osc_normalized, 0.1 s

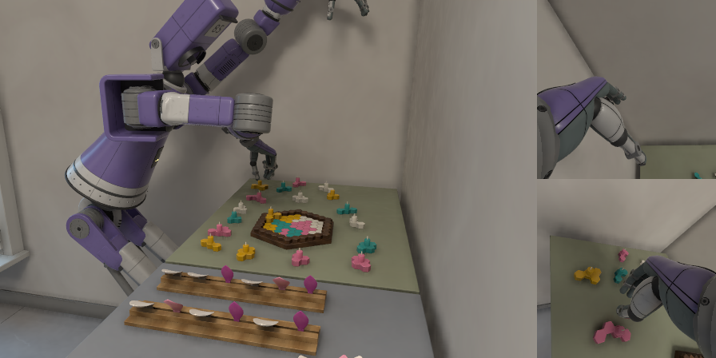R 372 88 876, 0 0 -100, 77 64 0, 22, tips 15 28 124, 24 65 126, 6 66 125, -10 40 66. L 634 136 1400, 22 -21 -95, -96 -22 -18, 96, tips 15 12 123, 21 -106 124, 4 -106 125, -13 -107 122. Base. Camera 508 -1271 1251, -8 96 -27, 100 9 1

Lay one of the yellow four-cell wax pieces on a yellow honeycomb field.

[-0.031, 0.142, 0.001, -0.004, 0.008, -0.015, 0.54, 0.000, 0.000, 0.000, 0.000, 0.000, 0.000, 0.000, 0.000, 0.000, 0.000, 0.000, 0.000, 0.000, 0.000, 0.000, 0.000, 0.000, 0.000, -1.00, 0.000, 0.000, 0.000, 0.000, 0.000, 0.000, 0.000, 0.000, 0.000, 0.000, 0.000, 0.000, 0.000, 0.000, 0.000]
